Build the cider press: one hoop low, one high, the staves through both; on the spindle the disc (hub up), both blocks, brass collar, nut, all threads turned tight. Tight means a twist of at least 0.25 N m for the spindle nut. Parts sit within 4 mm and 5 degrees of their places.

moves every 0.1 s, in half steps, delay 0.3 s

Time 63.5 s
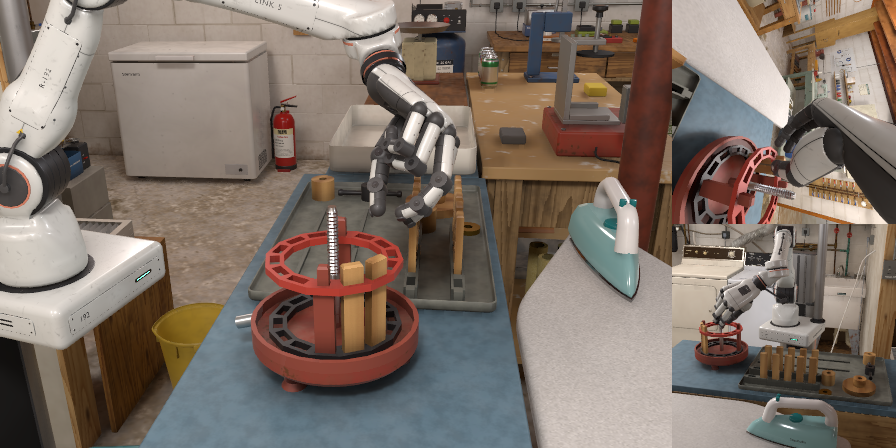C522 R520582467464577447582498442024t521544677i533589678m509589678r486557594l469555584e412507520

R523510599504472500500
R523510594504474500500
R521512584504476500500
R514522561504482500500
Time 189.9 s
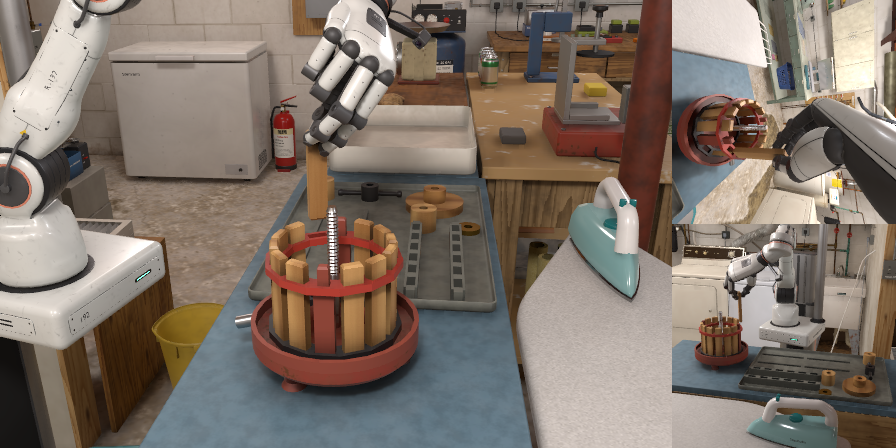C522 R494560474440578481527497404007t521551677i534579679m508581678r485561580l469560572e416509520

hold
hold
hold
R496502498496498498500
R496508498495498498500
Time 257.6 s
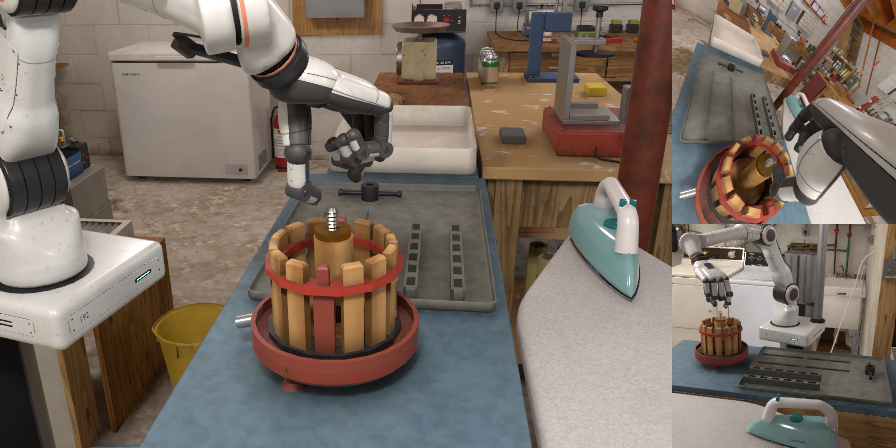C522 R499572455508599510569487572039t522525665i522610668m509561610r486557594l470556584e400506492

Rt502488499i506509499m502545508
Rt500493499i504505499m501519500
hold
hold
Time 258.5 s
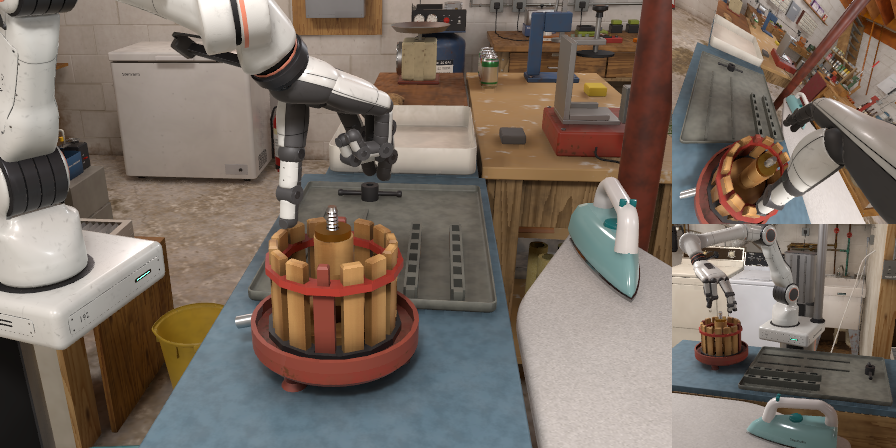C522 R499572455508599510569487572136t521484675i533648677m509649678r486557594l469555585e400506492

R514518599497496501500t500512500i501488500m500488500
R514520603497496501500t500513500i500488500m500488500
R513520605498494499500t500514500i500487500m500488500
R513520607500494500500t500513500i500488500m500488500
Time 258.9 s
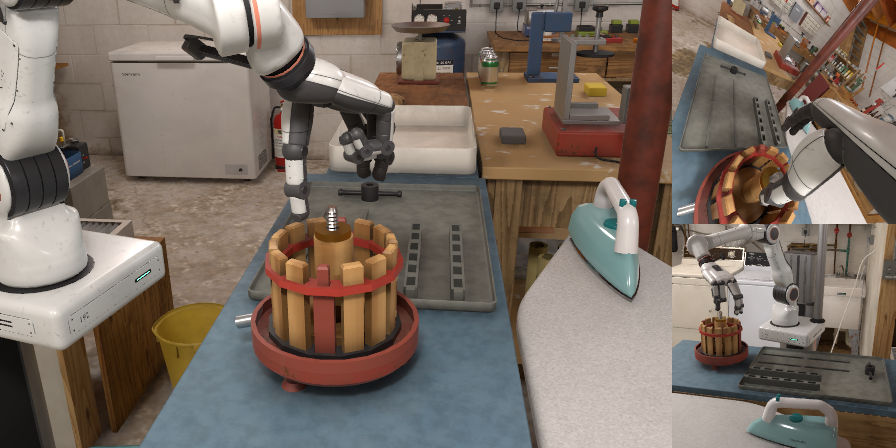C522 R501575469507599509567489573111t521499676i534629678m509634678r486557594l469555585e397503500

R513520605500496500500t500511500i500488500m500488500
R513522605500496500500t500510500i500488500m500488500
R513520605500494500500t500510500i500495500m500488500
R513520605498494499500t500509500i500495500m500495500
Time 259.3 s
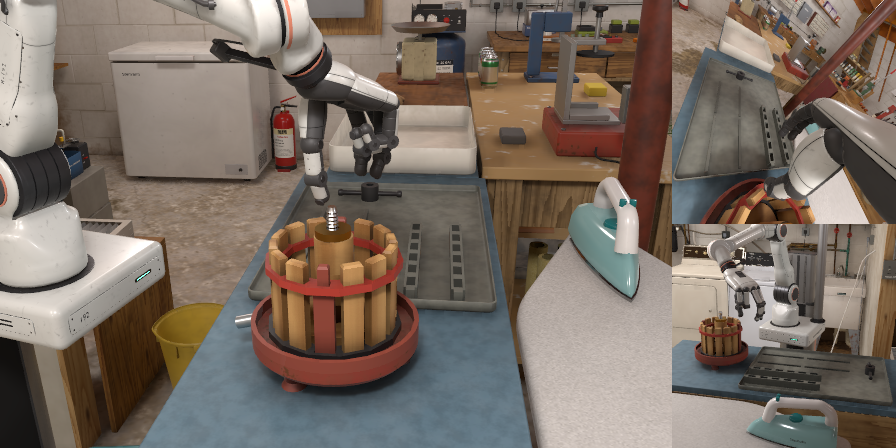C522 R504580492505600508564491576078t521516676i534613678m509618678r486557594l469555585e394500508

R513520605t500502500m500495500
R513522607501496498500t500502500m500496500
R513520605500494500500t500499500m500499500
R513522605500494500500t500506499i500497499m500498499r500500499l501500499
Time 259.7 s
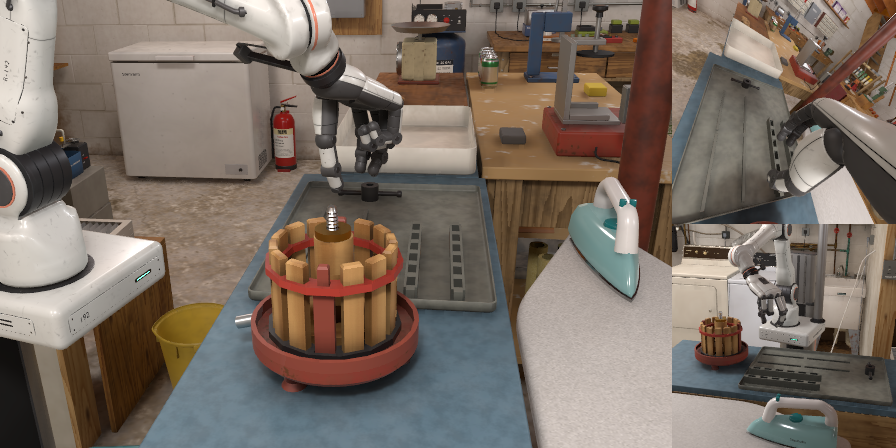C522 R507585515503600506561493579056t521528676i534603678m509606678r486557594l469555585e392499514

R514522603501496498500t500502500i500501500m500499500r499500500l501500500
R514520603501496498500t500502500i500499500r500500499
R513520605500496500500t501507500i499497500m500496500r500500497l500501498
R513520605500494500500t500501500i499500500m500499500r501500500l500500501
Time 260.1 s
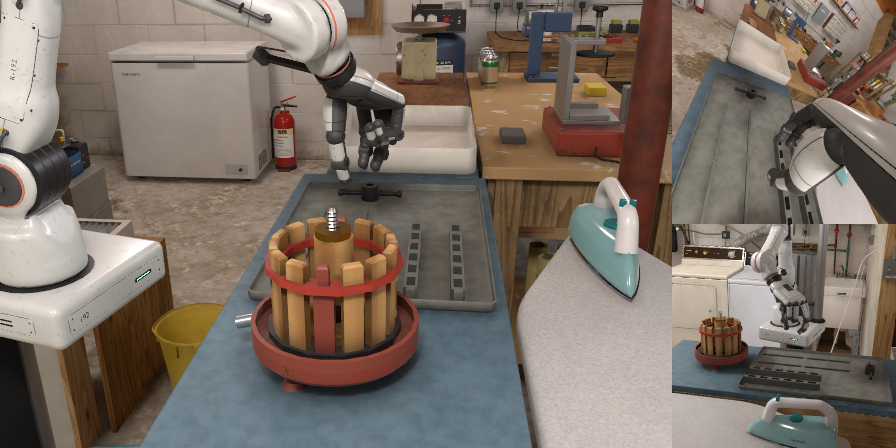C522 R509590538502600504558495581050t521530676i534600677m509602677r486557594l470555584e394500518

R513520605501494498500i500502500m500501500r500500501l500500501
R513522605501496498500
R514522603501496498500
R515520602501496498500
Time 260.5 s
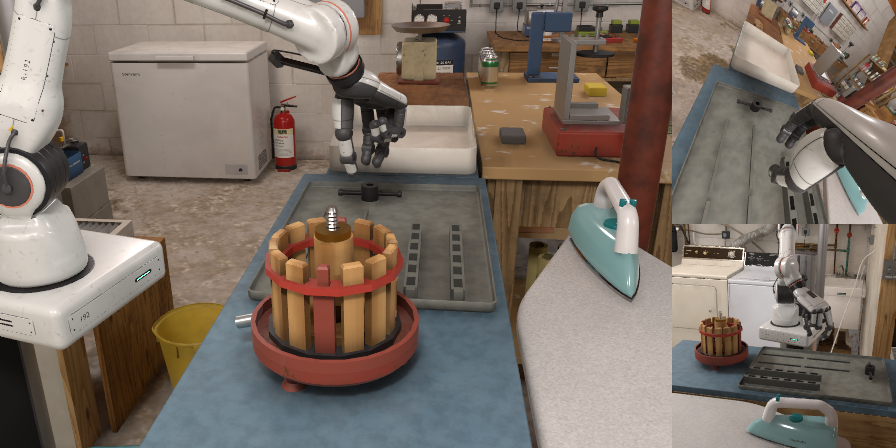C522 R512595558501600503556497583044t522534676i533599678m509600678r486557592l470556583e398501522

R515520606501496498500
R513520605501496498500
R512522602500494500500
R513526596
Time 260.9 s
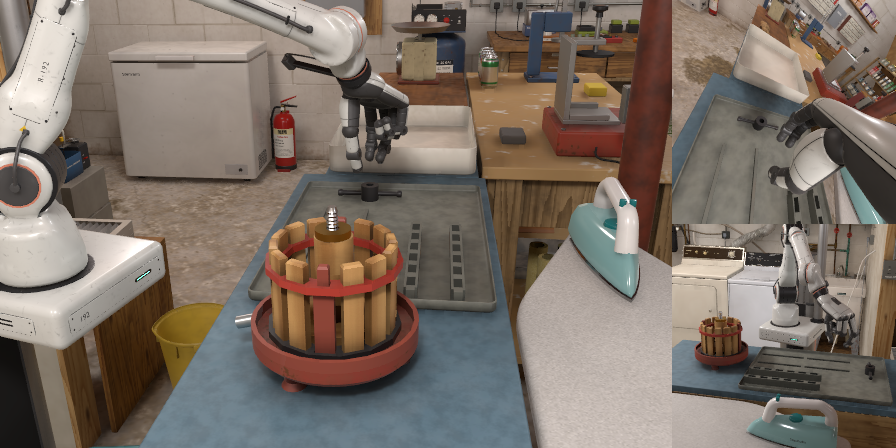C522 R515600581500600502553499585049t521531676i533602678m509602678r486557594l470556585e405504528

R513534587501496498500
R507546561
R505554533
R500548513
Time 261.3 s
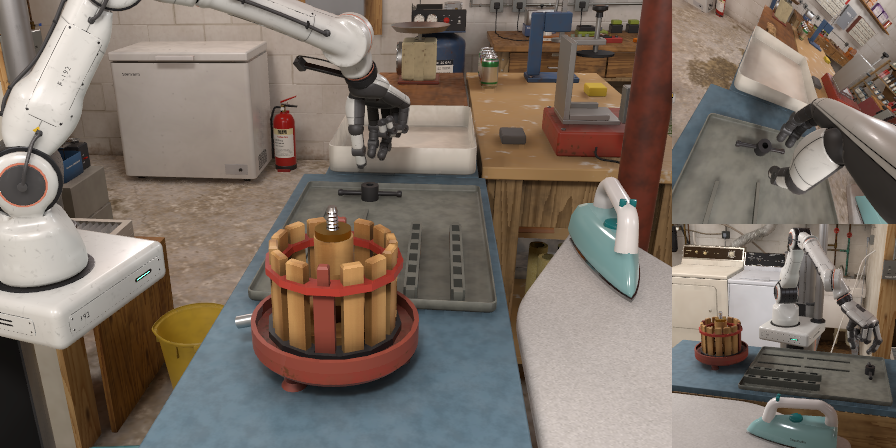C522 R518606606499600500550501587049t521531676i533602678m509602678r486557594l470556585e416511539

R499532502
R499514497501500498500
hold
hold
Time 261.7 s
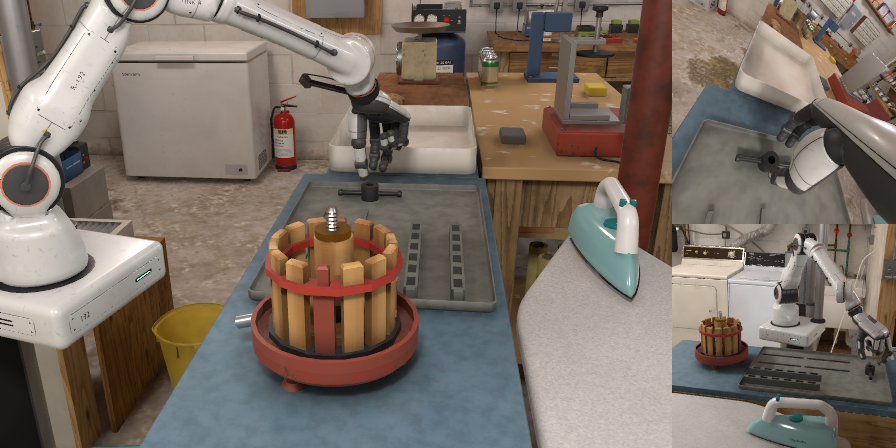C522 R519617613499600500549500587049t521531676i533602678m509602678r486557594l470556585e419514542

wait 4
R499496497
hold
hold
hold
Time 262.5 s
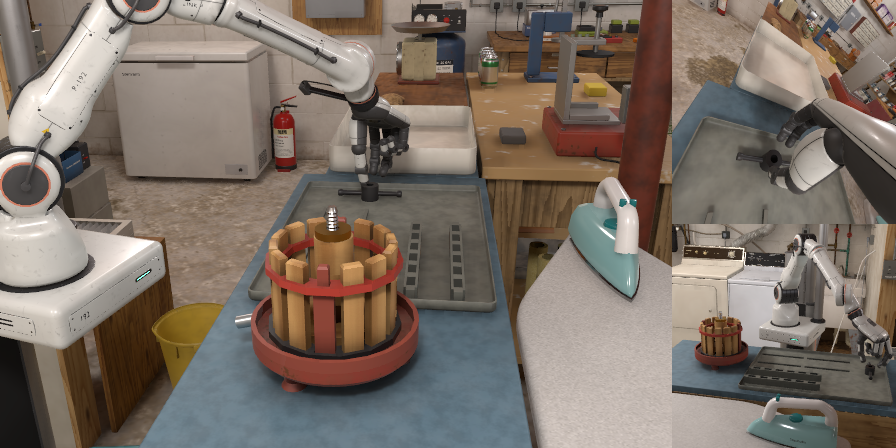C522 R519618613500600500549500587049t521531676i533602678m509602678r486557594l470556585e419515542

R497514497
R495528496
R495532496
R497524497
R497518497
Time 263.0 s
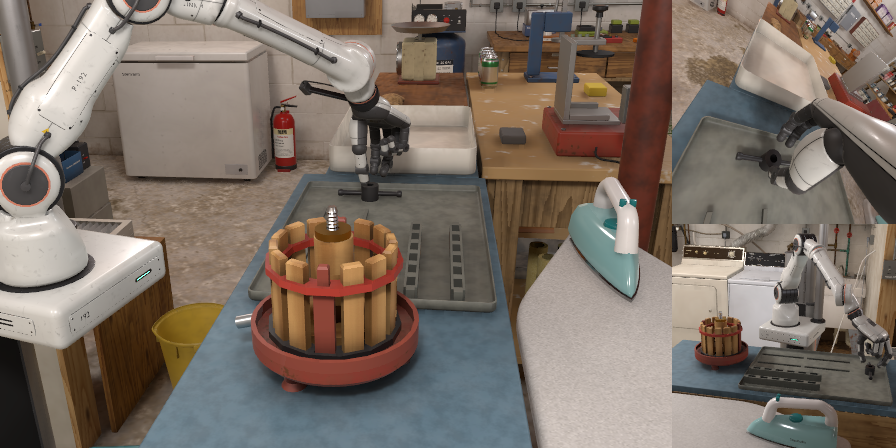C522 R519620612500600500549500587049t521531676i533602678m509602678r486557594l470556585e420515543

R496514498
R497508501
hold
hold
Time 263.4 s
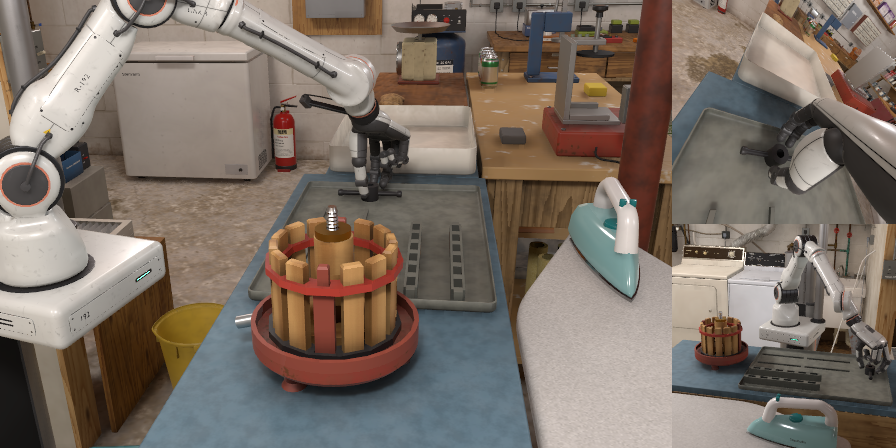C522 R519626612500600500549500587049t521531676i533602678m509602678r486557594l470556585e422516543

Rt500502500i500498500m500498500
Rt500504500i500496500m500495500
hold
Rt500504500i500496500m500495500
Ri500496500m500495500
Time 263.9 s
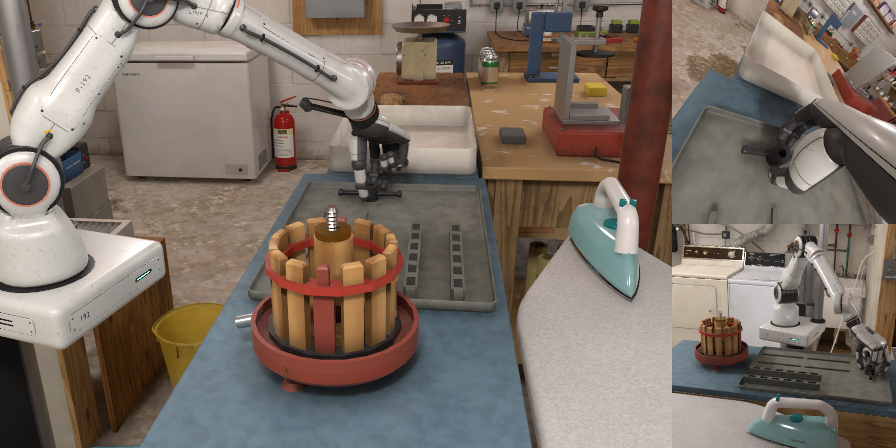C522 R519627612500600500549500587047t521532676i533601678m509601678r486557594l470556585e422517543

Rt500503500i500496500m500495500
Rt500498500i500496500m500495500
Ri500496500m500495500
Ri500496500m500495500
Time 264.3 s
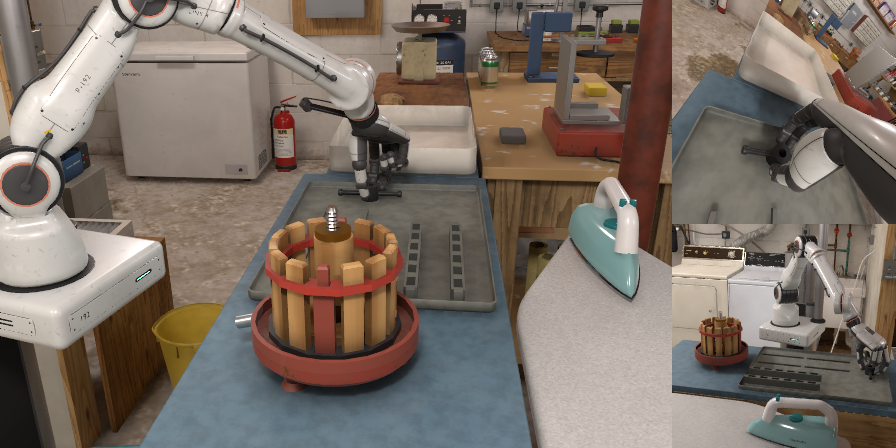C522 R519627612500600500549500587037t522536676i533595678m509594678r486557594l470556585e422517543

Ri500501500m500495500
Rt500504500i500499500m500499500
Rt501513498i499495499m500496498r500500497l501500497
R497496497t501514497i499493498m500495497r500500496l501501496
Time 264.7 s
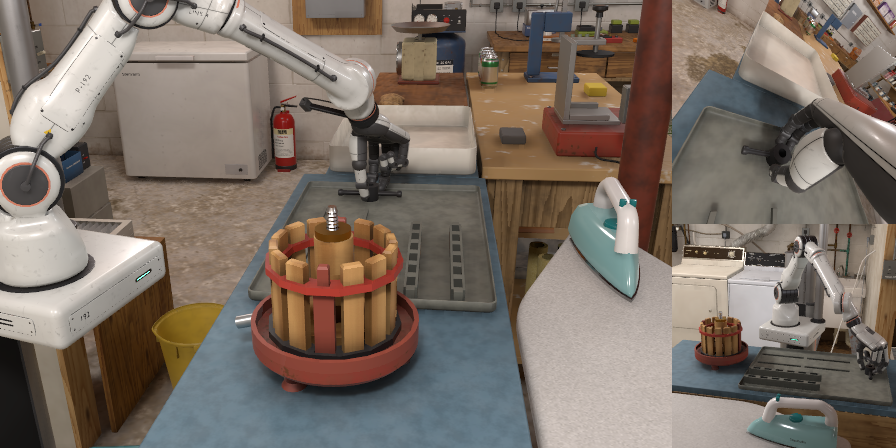C522 R519627612500600500549500587035t521534676i534592678m509589678r486557594l470556585e422517543

R496480498t501511498i499495499r500500496
R496462498t501512497i499493498m500494497r500500496l501501496
R498454490t501515496i499492497m500493497r500500496
R496456476t501517496i499491497r500501496l501501497
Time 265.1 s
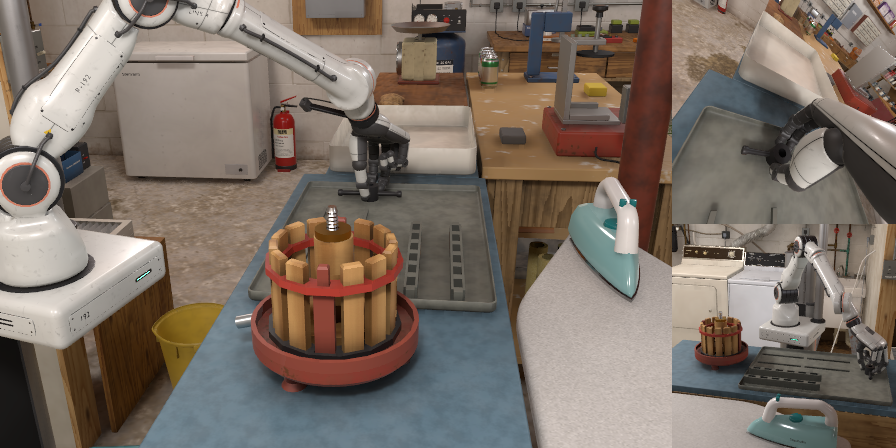C522 R519626612500600500549500587030t522537676i533591678m509587677r486557590l470556581e421516543

R490462449500498500500t501520495i499490497m500492497r500501496l500501497
R487462423t502522494i498489497m499490496r500501496l500501497
R485462407r499501496l500501497
R483462402501498503500t502523494i498487497m499489496l500501497
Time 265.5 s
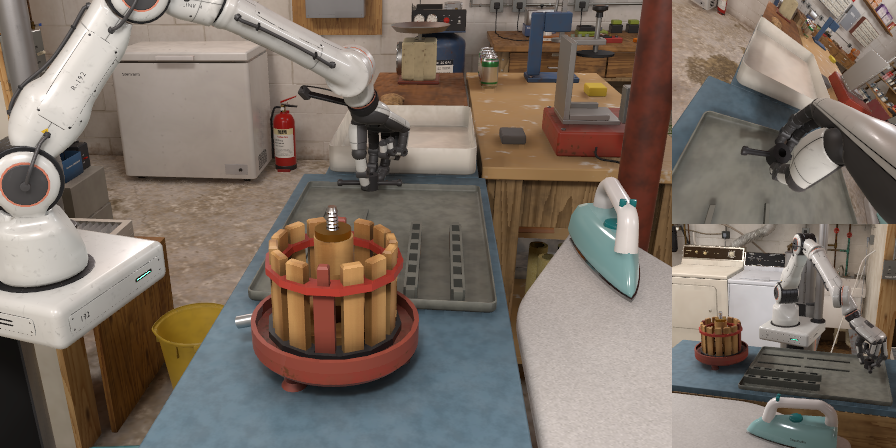C522 R519619610500600500549500587029t521538676i534591677m509587677r486557586l470557578e419514541

R482462399m500489496r499502498
R482462399499498502500
R484462400
R484462400i498487496r500502499l500500499
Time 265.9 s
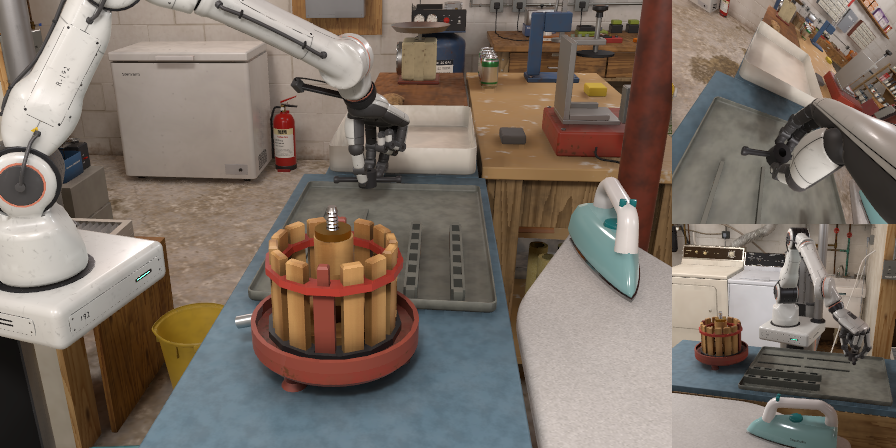C522 R516611589500600501547499588028t521539676i534591678m508586677r486559581l469559573e411507531

R483460398497498503500
R481462401
R482462399498498504500
R484462400
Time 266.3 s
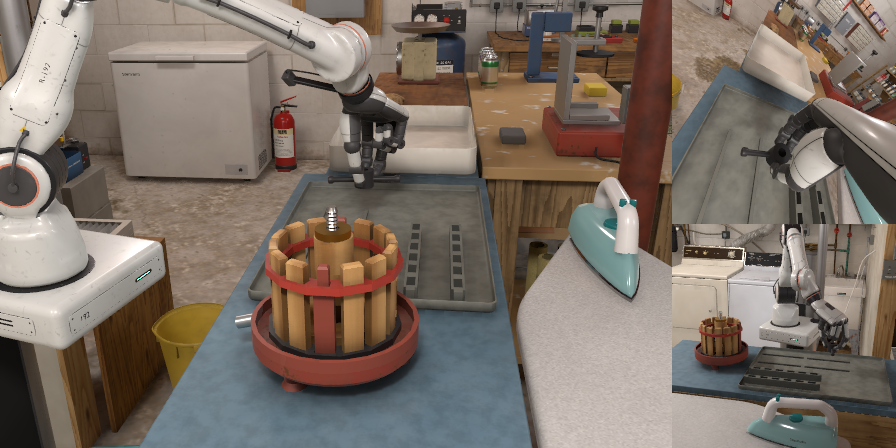C522 R513603567501600502547498588028t521538676i534590678m508586677r486561580l469559572e404503524

R485462398498498504500
R482462399
R482462399497498501500
R483462398497498501500
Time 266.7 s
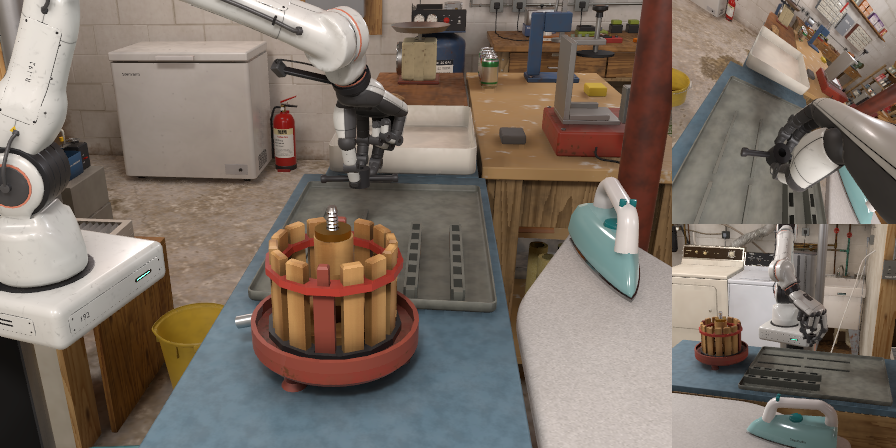C522 R510595545500600502546499589028t521538676i534590678m508586677r486561580l469559572e401502518

R483462398498498504500t503523494i497486496m500490496
R484462400498498504500
R483462398
R481462401499498502500
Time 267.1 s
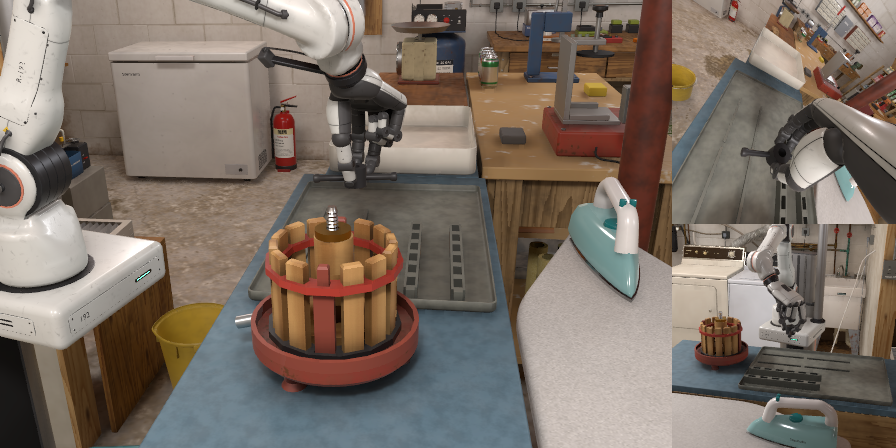C522 R508588526501600501544499590028t521538676i534590678m508586677r486561580l469559572e399501514

R482462399
R484462400498498504500
R484464400
R482464399
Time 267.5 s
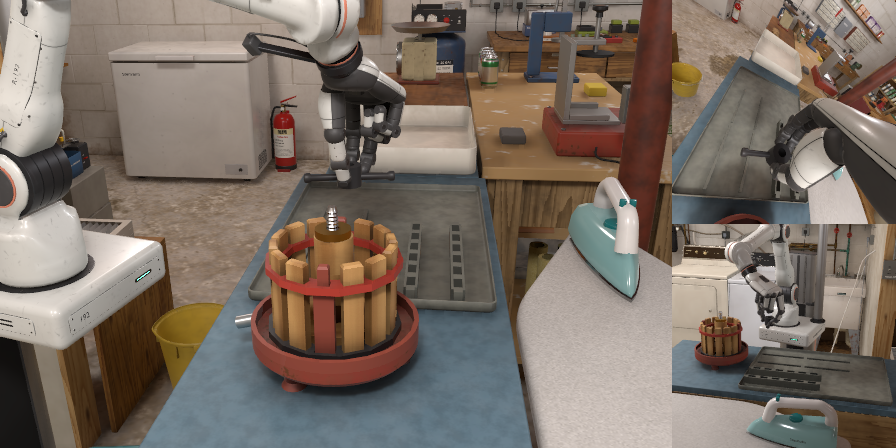C522 R505581505500600502543498590028t521538676i534590678m509586677r486561580l469559572e400502509

R482462399499498502500
R483462402
R484464400497498503500
R484468409t504524493
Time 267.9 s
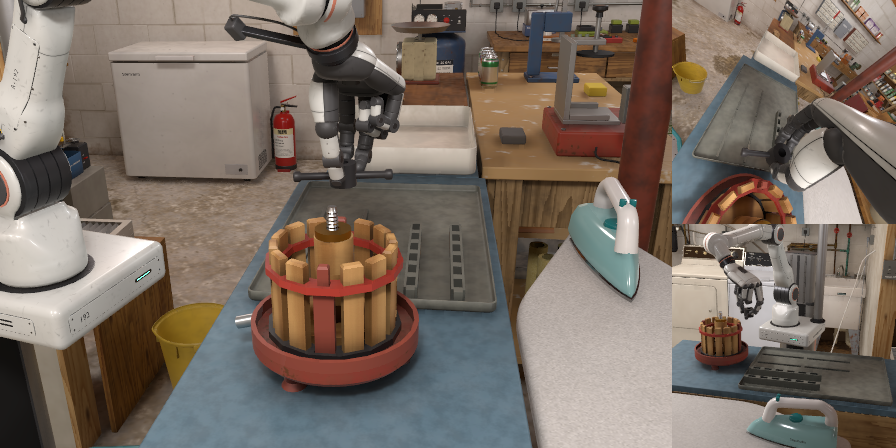C522 R502573483500600502542499591028t521538676i534590678m509586677r486561580l469559572e404505501

R488482431
R492498455
R497512479
R496520494
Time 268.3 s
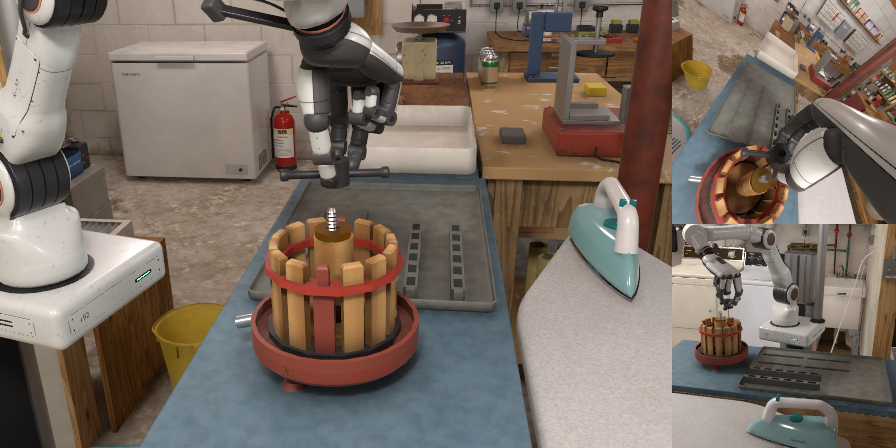C522 R499565460499600501541499591028t521538676i534590678m509586677r486561580l469559572e410512489

R497514501
hold
hold
hold
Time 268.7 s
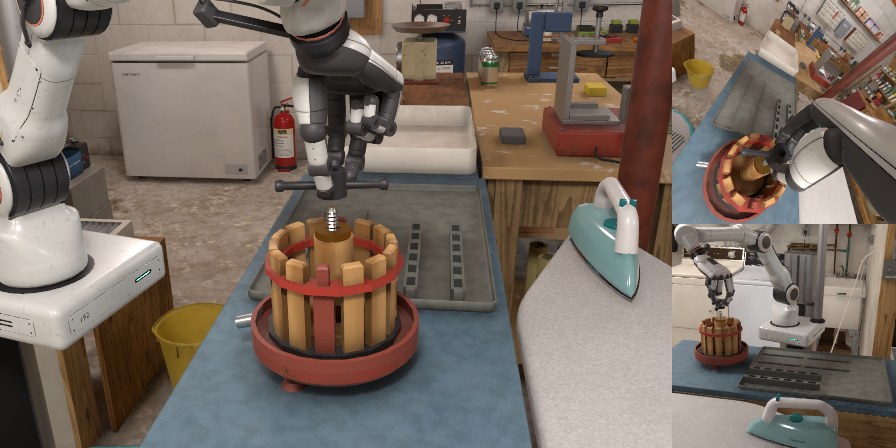C522 R499569455498600501541500591028t522538676i534590678m509586677r486561580l469559572e411513487

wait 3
R497496503
hold
Rt503524494i498486495m500491497
hold
hold
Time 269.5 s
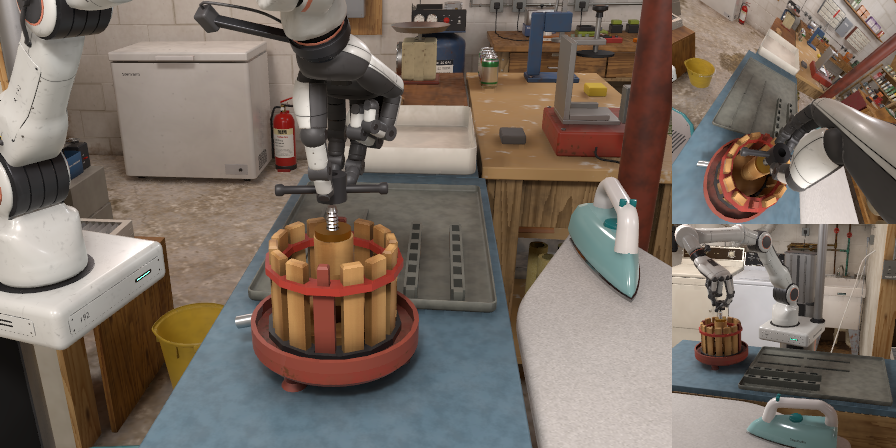C522 R499569455498600500541500591028t522538676i534590678m509586677r486561580l469559572e411513488

R500502500502500501500
R501508498504500500500
R499512497504500500500
R498512499
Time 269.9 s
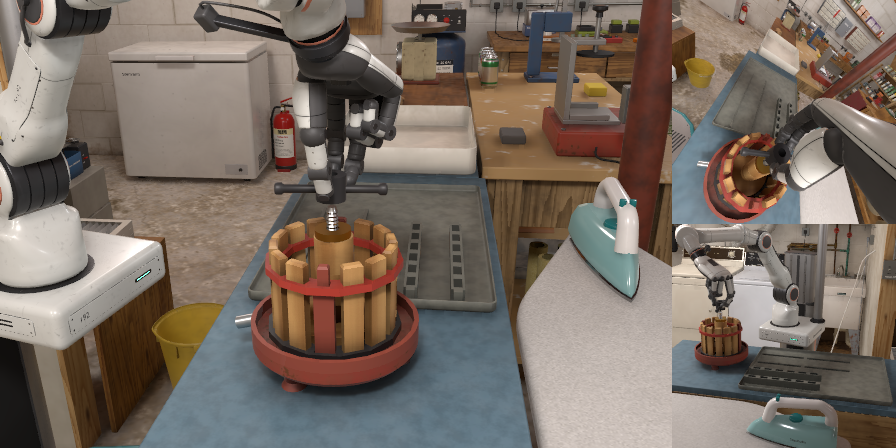C522 R499568456498600500541500591028t522538676i534590678m509586678r486561580l469559572e411513488

R497514501
R497514501
R497506501
R499500502
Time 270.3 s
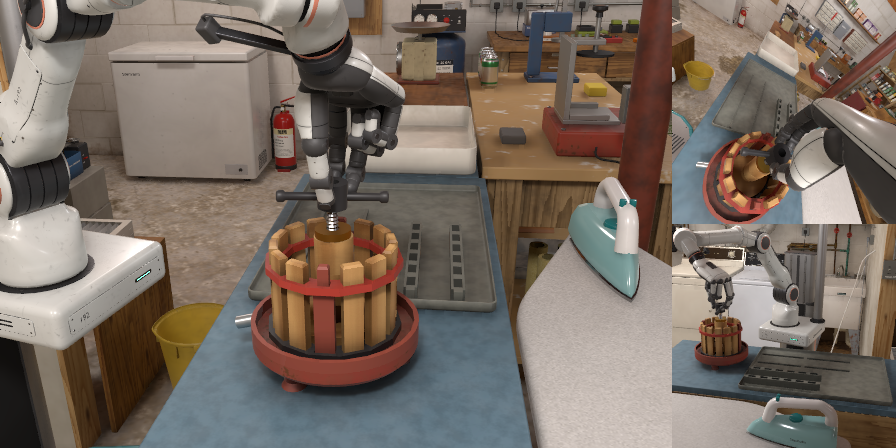C522 R499572455498600503541498591028t522538676i534590678m509586678r486561580l469559572e411514486

hold
hold
hold
R499500502500518500500
R497500501500540500500
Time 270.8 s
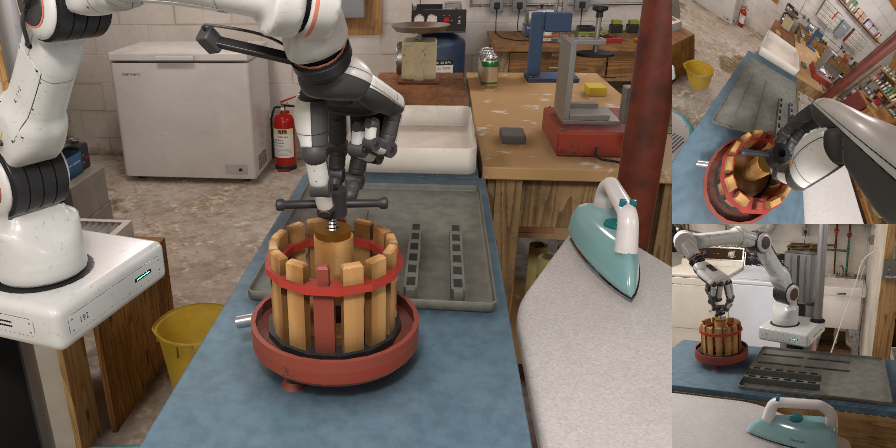C522 R499573455498600503541498591028t522538676i534590678m509585678r486561580l469559572e411514487

R496500500500562500500
R496500500501578498500
R495500502501586498500
R495500502499586497500
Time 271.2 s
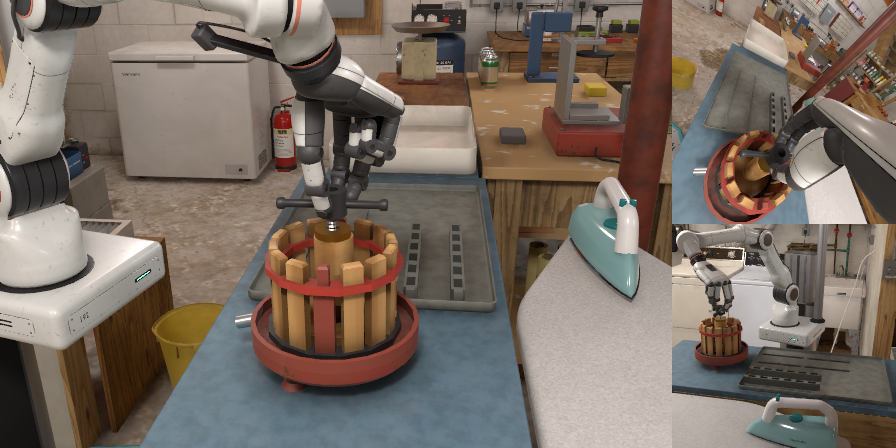C522 R499574455498600503558499581028t521538676i534590678m509585678r486561580l469559572e408511489

R496500505499580497500t506524493
R495500506497572497500
R495500506499568497500
R497500507499560497500
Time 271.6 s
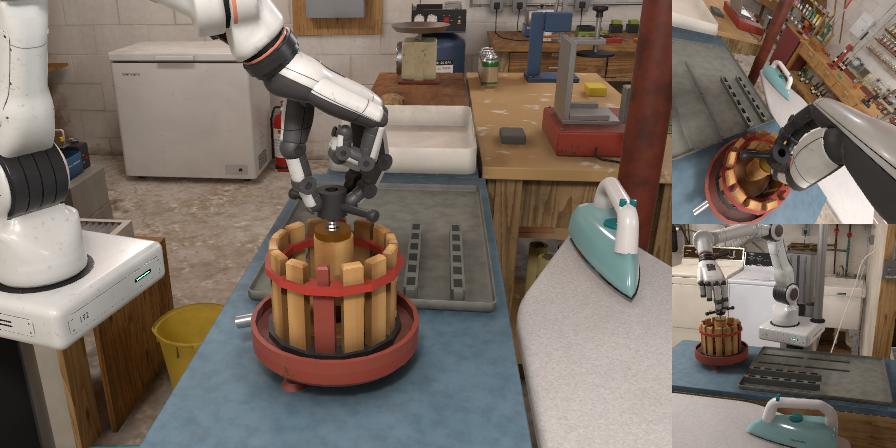C522 R499574454500600504597499525028t520538676i534589678m509585678r486561580l469559572e389500505

R497500507498554499500
R496500509498550499500
R498500510500548500500
R498500510500548500500
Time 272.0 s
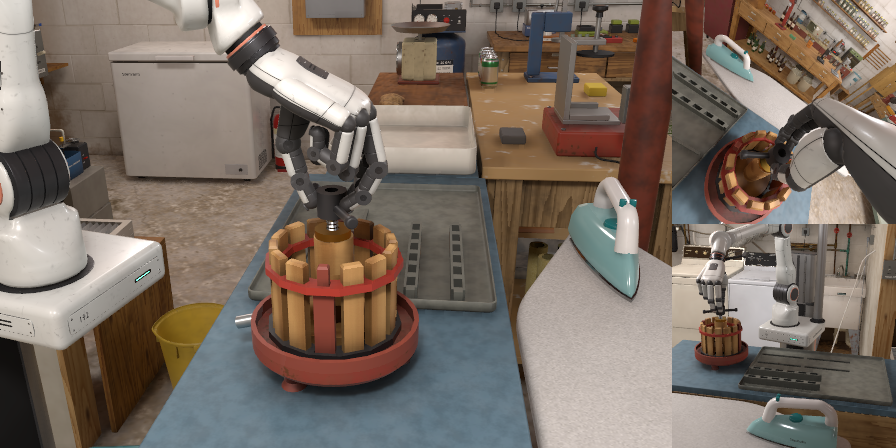C522 R498574454502600503598499479028t520538676i534590678m509586678r486561580l469559572e380497514

R498500510500548500500
R499500511500548500500
R499500511499548502500
R501500512499552502500
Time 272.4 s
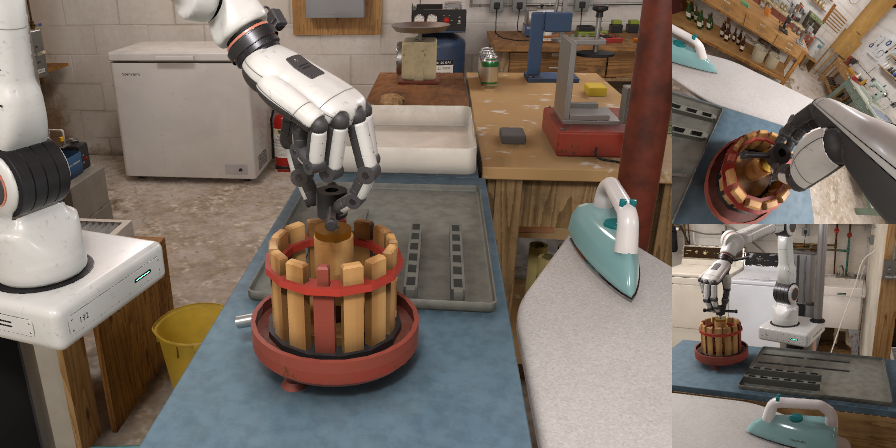C522 R498574454503600502586498449028t520539676i534590678m509586678r486561580l469559572e376496517

R502500510500556500500t508523494m499490496
R502500510500558500500t504523494i498488497m499488495
R502502510502570501500
R504502511502584501500
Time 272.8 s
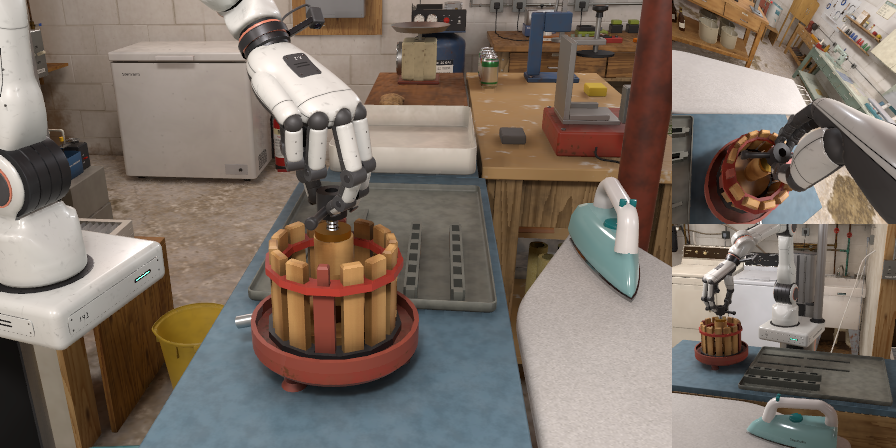C522 R497574454504600500556498417028t520539676i534590678m509587678r486561580l469559572e377496518

R504502511501572503500
R507504510501552503500t504519495i498488497m500489496
R505502509501528503500t502508498i499495498m500495498
Rt501499500i500501500m500499500
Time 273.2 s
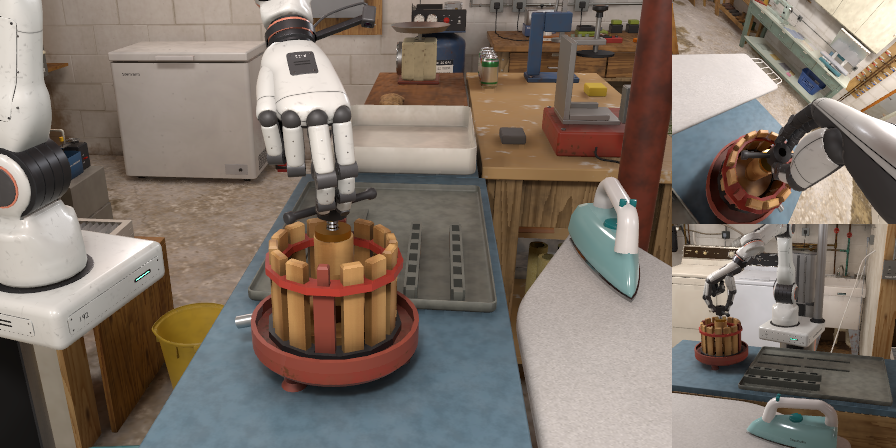C522 R497574455505600498511498401028t519540676i534591678m509588678r486561580l469559572e385497516

Rt501498500m500500499
Rt501497500i500501500m500500499
Rt500497500i500501499m500500499
Rt500495500i500503499m500502500r500500501l500500501
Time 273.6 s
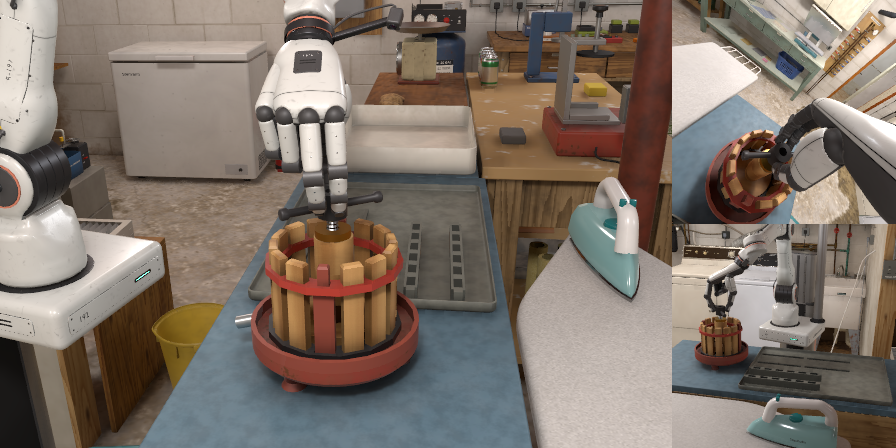C522 R497574455503600497493497400031t518539676i534594678m509590679r486561580l469559572e392499515

R501502503t501493501i500507500m500511500r500500504l500499502
Rt502495501i500507500m500511500r500497508l501497507
Rt502498501i500504500m501509499r500498505l501498505
Ri499500500m500501500r500498507l501498507
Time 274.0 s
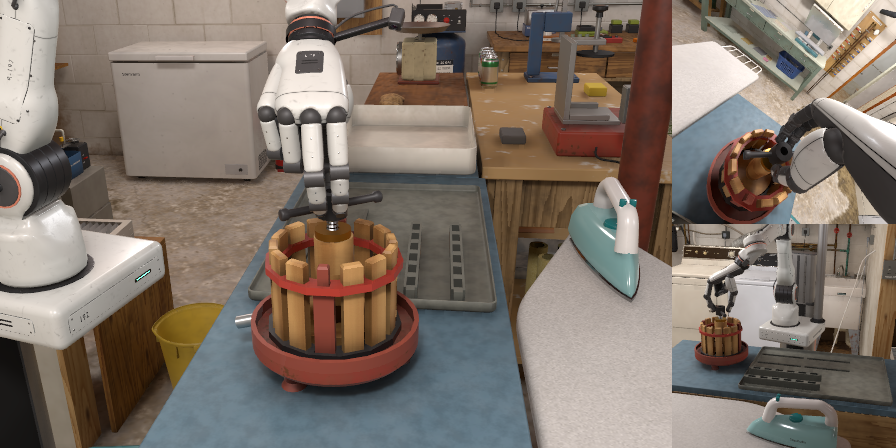C522 R498574456503600497493498400043t519534676i534598678m508596678r486561581l468559573e393499515

R498484499i500499500m500498500r500498507l501499506
R498470499i500499500m500497500r500498505
R496458500r500500503
R496454500r500500501l501500501
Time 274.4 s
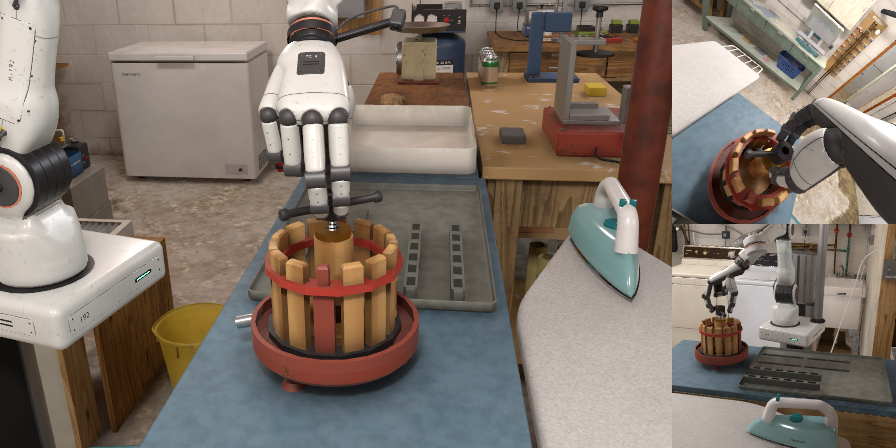C522 R498574456503600498493498400050t521531677i533602678m509603678r486558591l469555582e393499515

R496456500
R498464499
R498480499
R498492499
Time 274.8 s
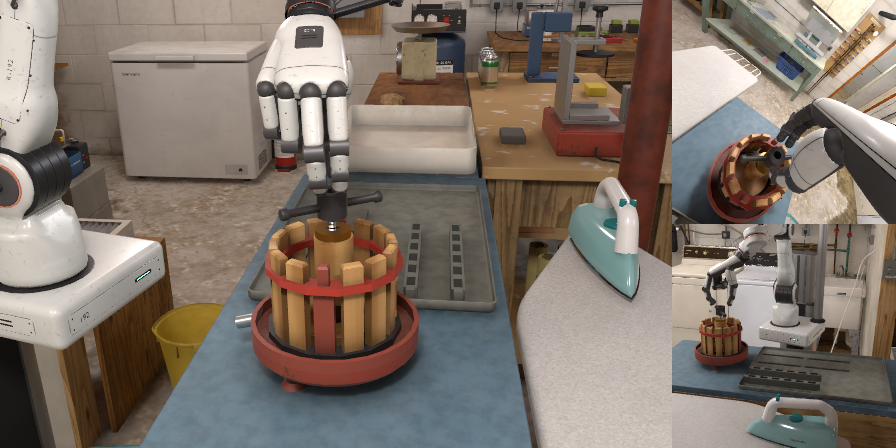C522 R498564456503600498493498400049t521531677i534601678m509602678r486557594l470555584e392499515

hold
hold
hold
Rt513507500i501512501m500503501r500500501
Rt550529493i503540498m500523506r500497514l500499504
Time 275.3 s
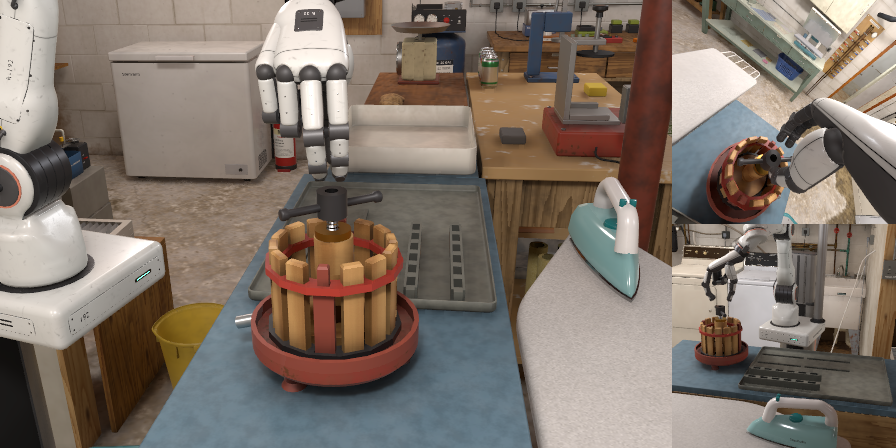C522 R498562456503600498493498400049t521531677i534601678m509602678r486557594l470555584e392499515

Rt571558473i504574481m500565500r496527562l497505533
Rt556579450i503580464m498587483r488597571l486547561
Rt508584438i500550471m497582463r490641525l478601542
Rt483559454i499519484r494613479l475609496
Rt489524479i500507492m499512490r501539481l487556482
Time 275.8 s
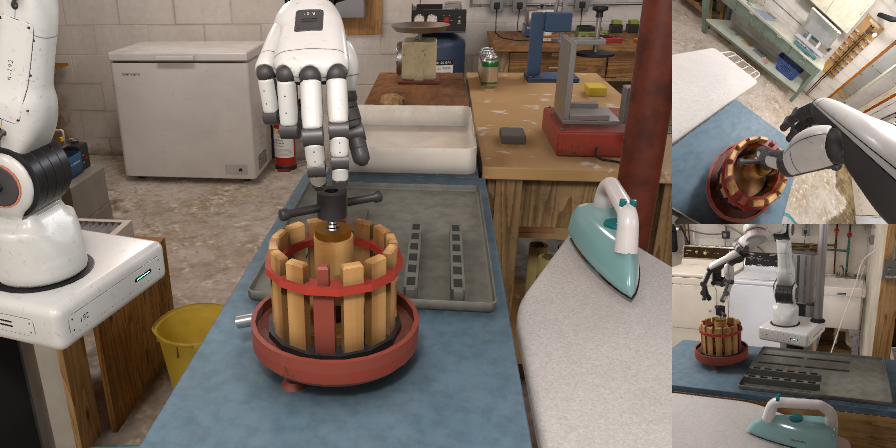C522 R498562456503600497493498400062t588574661i537664668m509651683r484567643l467555609e392499515

Rt495504498i497496504m499491507r501505495l498513490
Rt499484512i489459529m499446528r501477515l500495504
Rt488466519i487410540m500382509r504417520l504459518
Rt473447514i492391524m502371456r508372479l517406500
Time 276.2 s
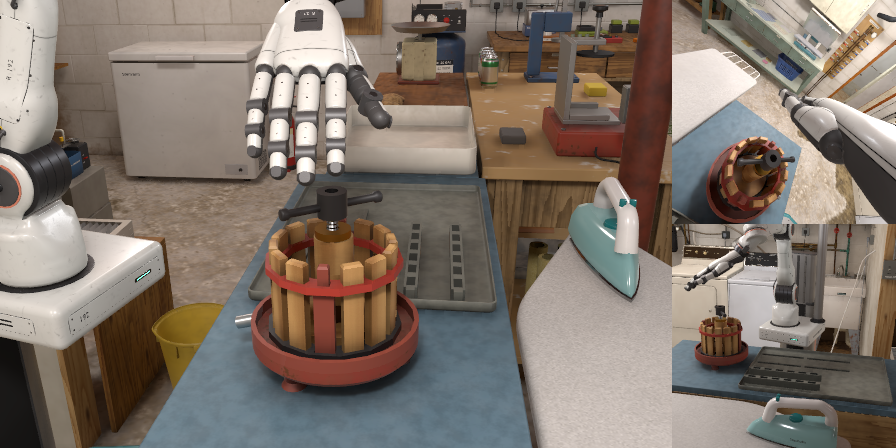C522 R498562456503600497493498400039t585645606i537699642m506711652r476696648l445666629e392499515

Rt456439497i499417503m503418430r509396433l522402457
Rt462453490i501460495m502475448r504455432l511443443
Rt479477493l508487464
Rt489493496i500495499r500500490l504499490
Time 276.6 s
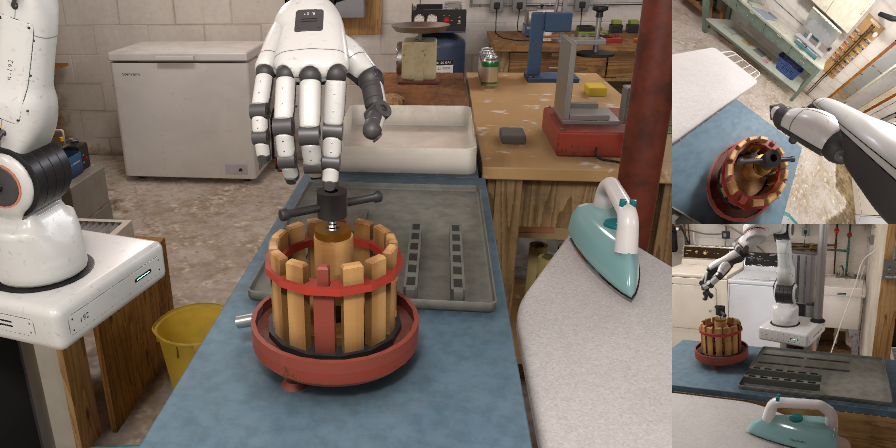C522 R498562456503600498493498400000t569610626i523611683m506587658r482602664l456612647e392499515

Rt497498498i500496499l502500493
R499500502502494501500t498498498i500497499l501501494
R500502504502484501500t498498498
R502502505504476502500
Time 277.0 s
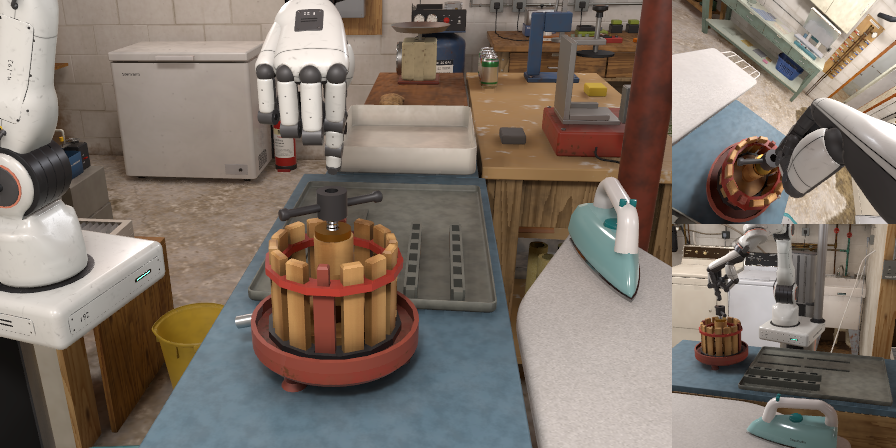C522 R498562456503600498493498400000t532565616i524570677m508562606r486557595l468554590e392499515

R501502507504470502500t499500499
R503502508504466502500
R504502511504464502500
R504504511504466502500
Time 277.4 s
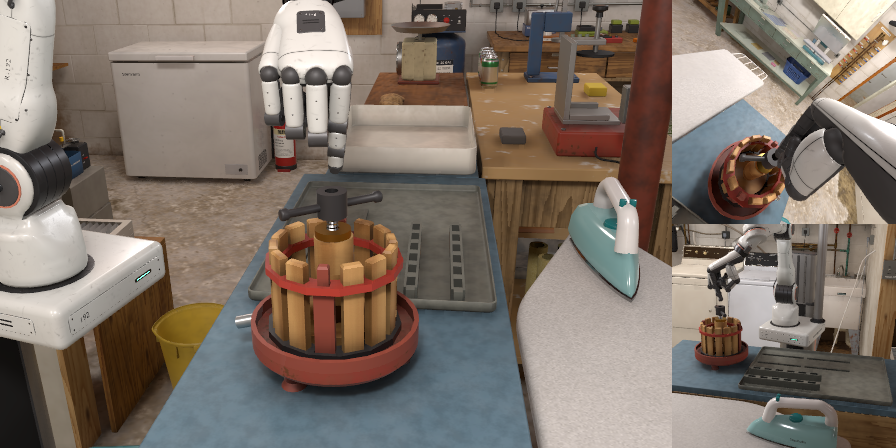C522 R499563457501600500507500400000t530563614i524568677m508562606r486557594l469555585e389498516

R502504510504466502500
R502504510504464502500
R505502509506466501500
R505502509506466501500
